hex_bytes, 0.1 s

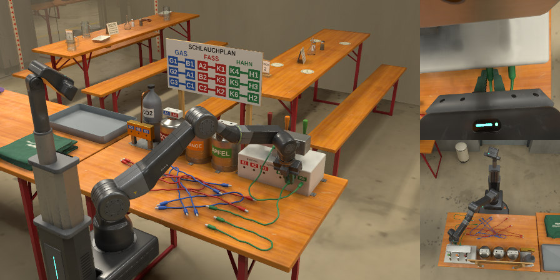R 336 1029 1736, 18 94 29, 85 0 -52, 14. Base. Camera 1099, 0 43 90, 100 1 0

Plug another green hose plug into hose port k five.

8008008007FB807802C61800800800
